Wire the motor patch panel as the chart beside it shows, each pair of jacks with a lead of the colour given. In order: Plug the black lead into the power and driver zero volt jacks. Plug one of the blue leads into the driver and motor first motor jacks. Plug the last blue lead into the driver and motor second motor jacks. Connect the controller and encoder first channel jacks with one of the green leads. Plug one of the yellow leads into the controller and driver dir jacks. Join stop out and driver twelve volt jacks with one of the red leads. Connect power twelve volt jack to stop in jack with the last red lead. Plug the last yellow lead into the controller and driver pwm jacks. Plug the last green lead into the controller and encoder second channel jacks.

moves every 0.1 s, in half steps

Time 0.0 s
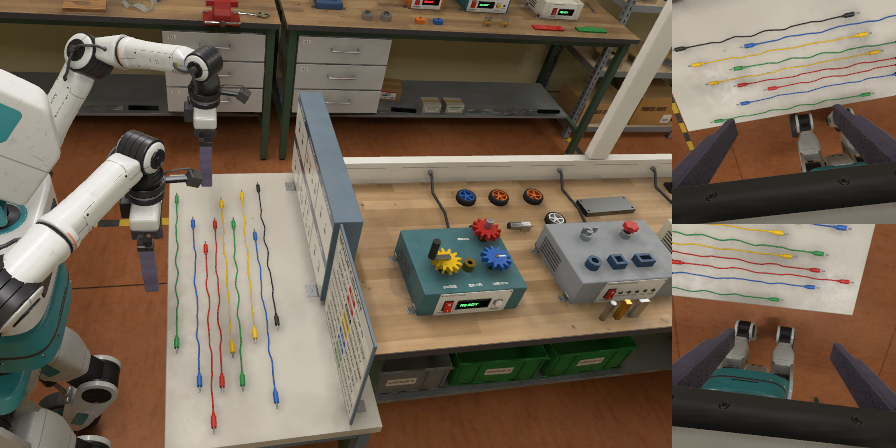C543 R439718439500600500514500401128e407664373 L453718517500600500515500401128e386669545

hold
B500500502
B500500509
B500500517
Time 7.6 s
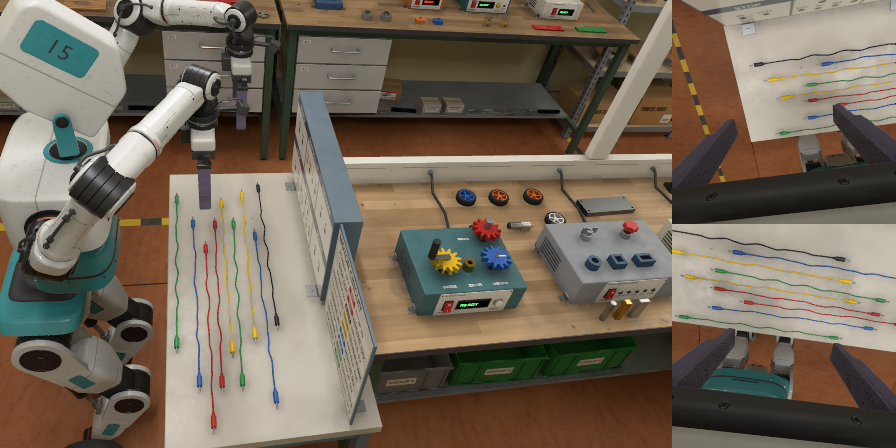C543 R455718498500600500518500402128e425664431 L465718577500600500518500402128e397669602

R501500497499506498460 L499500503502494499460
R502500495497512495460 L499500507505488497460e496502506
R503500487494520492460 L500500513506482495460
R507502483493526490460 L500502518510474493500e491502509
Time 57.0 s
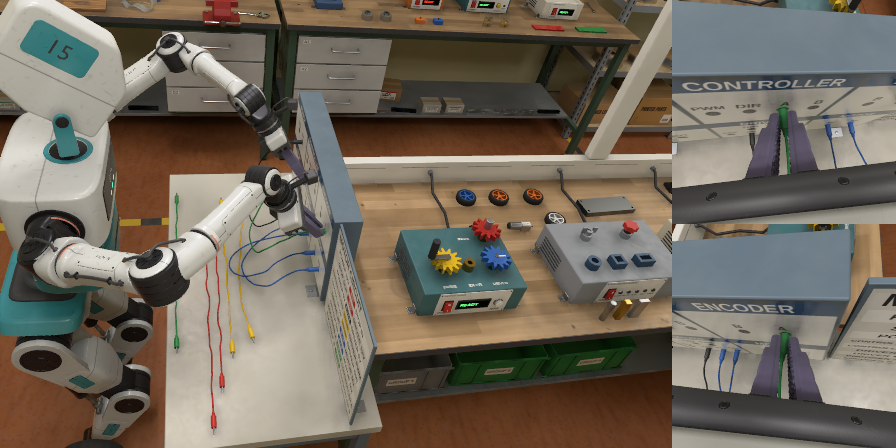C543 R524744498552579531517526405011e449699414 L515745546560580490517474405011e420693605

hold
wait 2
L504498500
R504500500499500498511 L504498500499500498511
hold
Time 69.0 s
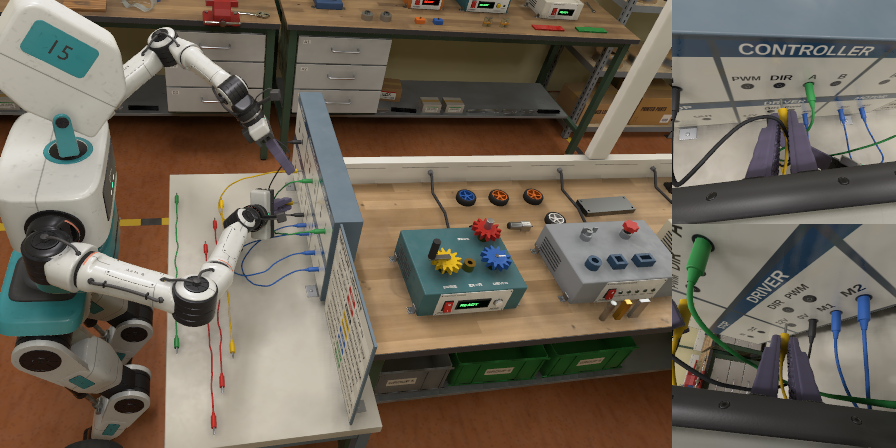C543 R504774555544541580509587451010e460732428 L504745555561579489517474405011e412697617

hold
hold
R515500504 L514500502
R529500508 L527498505
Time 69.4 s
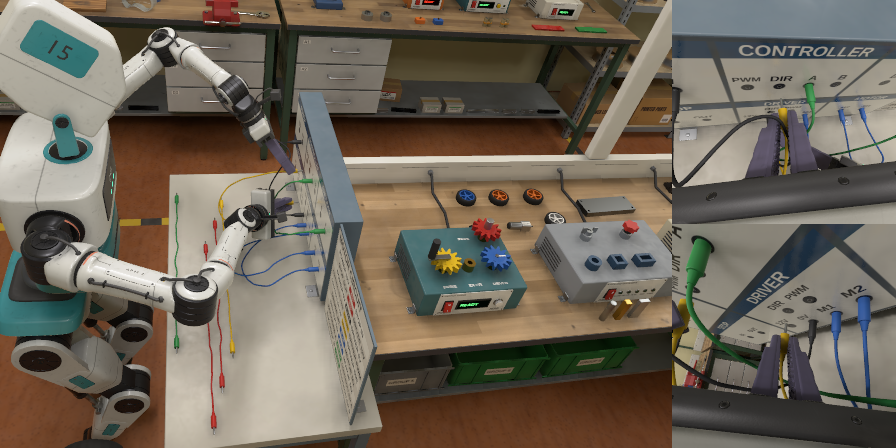C543 R505774555544541580509587451010e460731429 L505745555561579489517474405011e412697617

R530502507 L529500506
R524500504 L522500505
R521500501 L520500504
R521502501499502498500 L521500506
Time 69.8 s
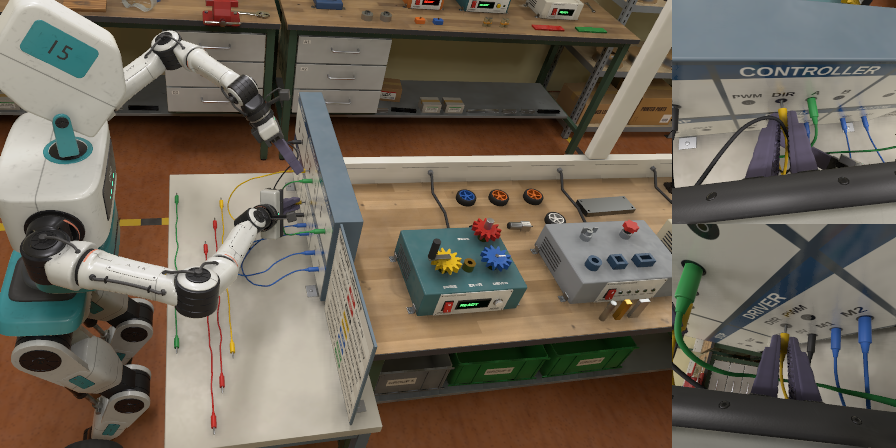C543 R510774556543541580509587451010e461729432 L510745556560579489517474405011e415698615

R530506498499504498500 L524500508499498498500
R537510493497506499500e502494513 L527502509500498496500
R539512490497508499500e501496506 L529502513
R543514488497510499500e501502506 L531502514
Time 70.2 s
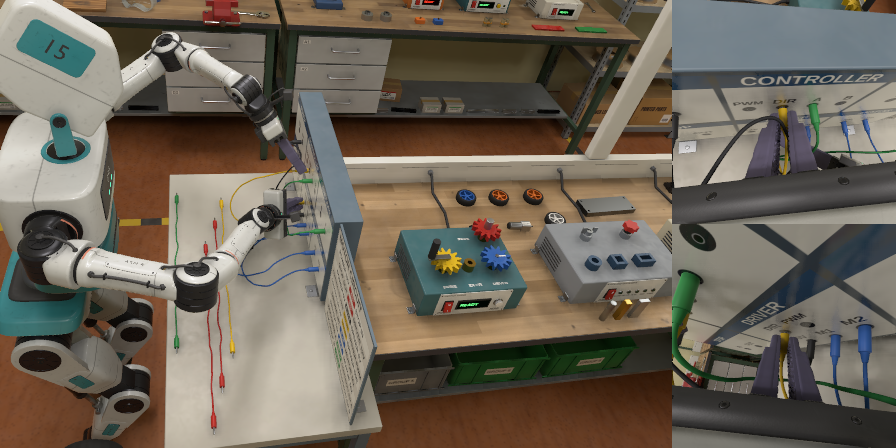C543 R513774556543541580510587451010e461728434 L513745556560579489516474405011e416699613

R538514486 L526502512
R534512488 L523502511502496495500
R520508495497508499500 L514500506
R506502499498504501500 L503500501501498497500
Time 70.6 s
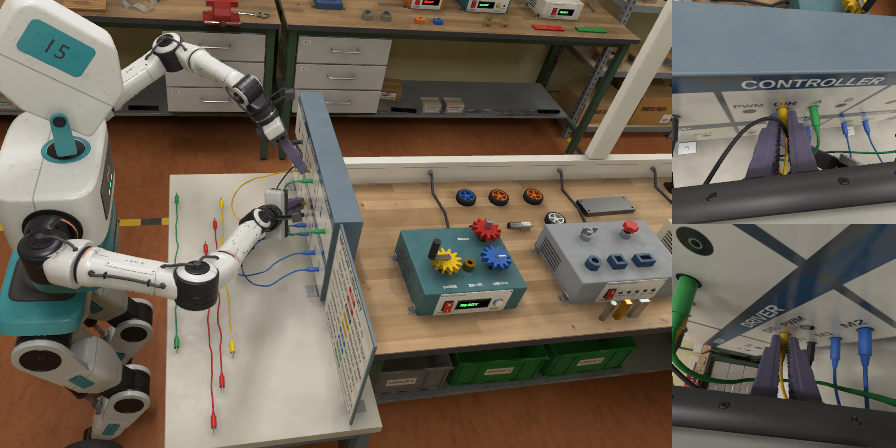C543 R513774556543541580510587451010e461727434 L513745556560579489517474405011e416698613

R503500501 L502500499
hold
L503500501500500500500
hold
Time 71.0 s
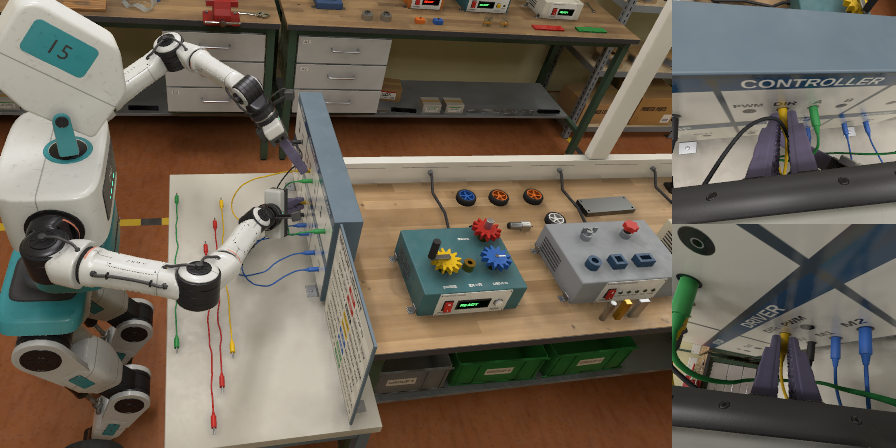C543 R513774557544541580509586450010e461727434 L513745556560579489517474405011e416698614

hold
R504502498502500499512 L502500499500500500511
hold
hold
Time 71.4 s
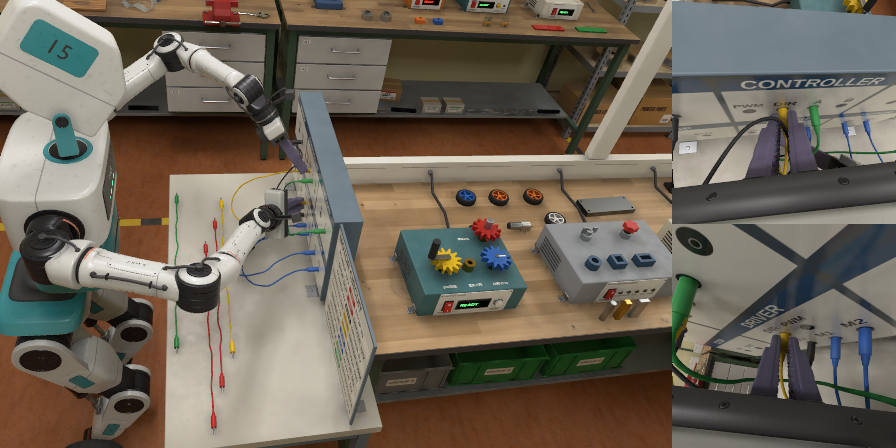C543 R513774556543540581509587451010e461728433 L513745556560579489517474405011e416698613

hold
hold
hold
hold
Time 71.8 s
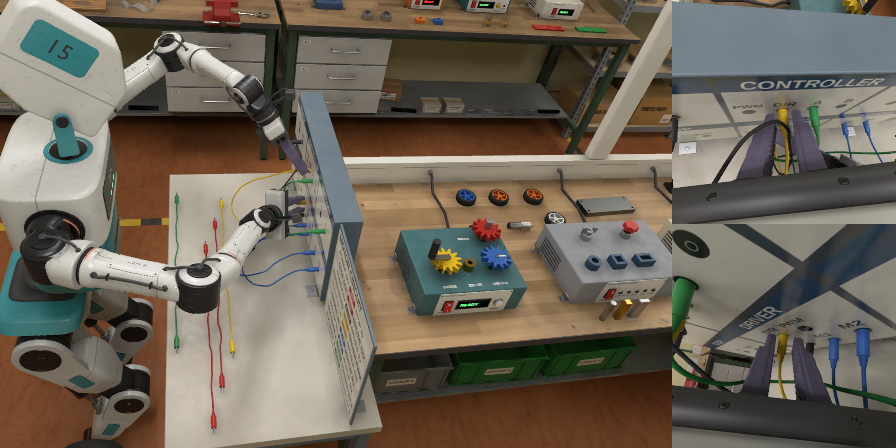C543 R514774556544541580509587451022e461728433 L513745556560579489517474405022e416698613

R497498499 L498498501
R493496495 L494492501
R483490484 L479480502
R470486475 L465468502e475480512
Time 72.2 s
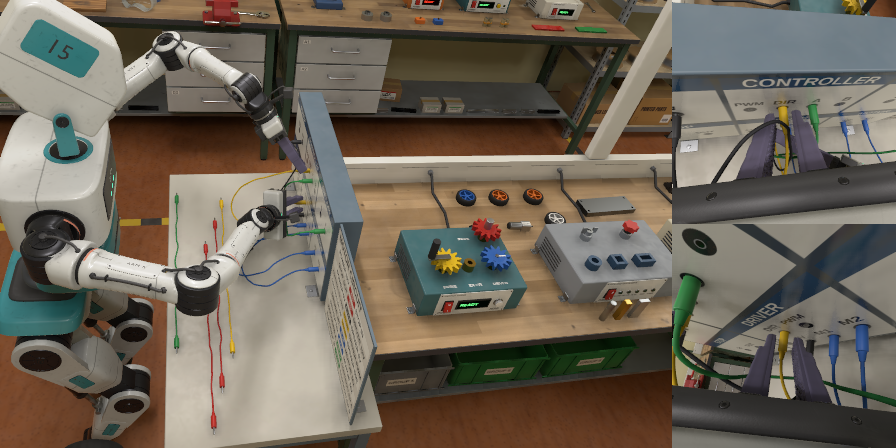C543 R512773555544541580509587451022e461728431 L511743556560579489517474405022e415697614

R457486472498500501500 L456460501e470476512
R452482470498502501500 L453460503500500500500
R457472463496504502500 L457466503
R465462455493506504500 L464474500
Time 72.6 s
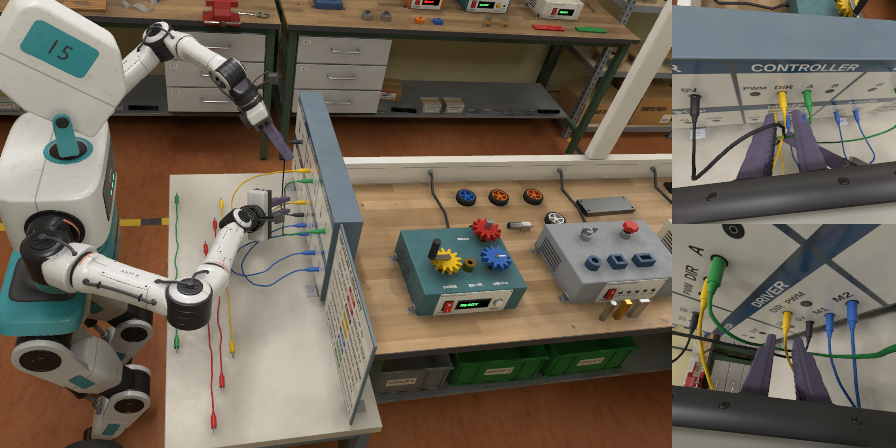C543 R502769547545542579508586449022e458727422 L501734557561579489517474405022e408693618

R474450446491510504500 L469478500
R479442439492512506500e473430460 L471480501
R481442438492510506500 L473482500
R483448442491510504500 L475484499
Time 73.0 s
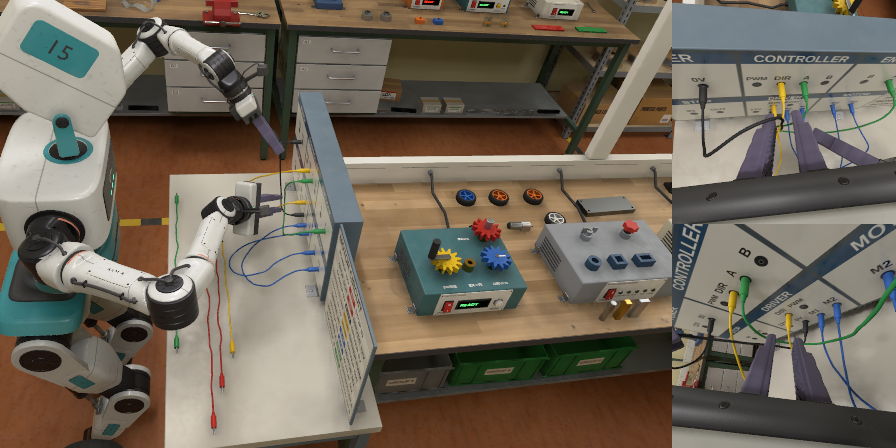C543 R497757534549548572500583444022e452713412 L494730557560579489517474405022e404691620

R487460455493508504500 L481488498
R491474473495504503500 L489492501
R498488487496502502500
hold
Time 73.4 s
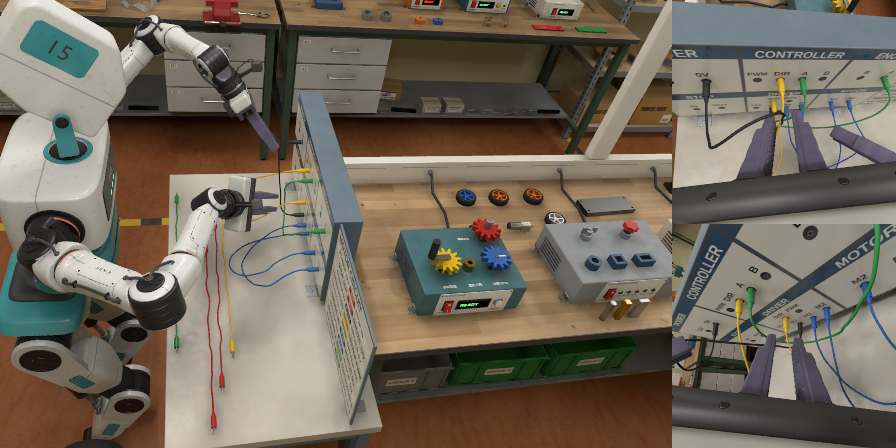C543 R494750527551552568497581441022e448707408 L492728557560579489517474405022e403691620

R500500500 L500500500
hold
hold
hold
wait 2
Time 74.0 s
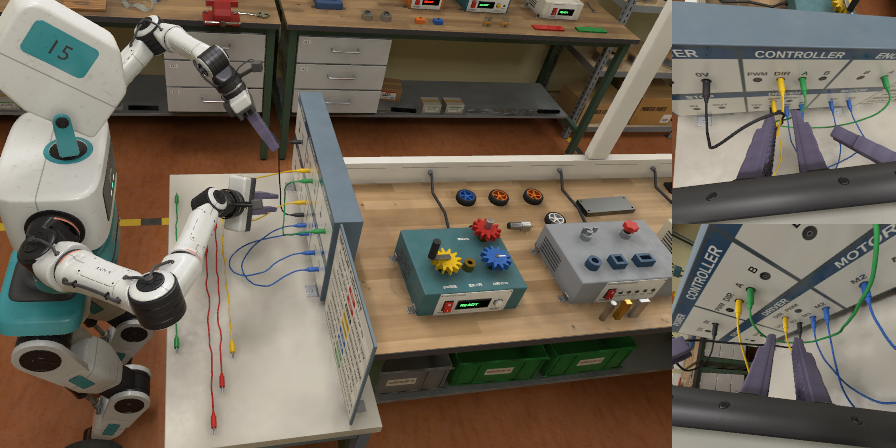C543 R494750527551552568496581441022e448707408 L492728557560579489517474405022e403691620

R496498495 L490502498500502504500
R488498490 L478506495500502509500
R480496486 L462510494499504516500
R472496480 L450514493499506521500
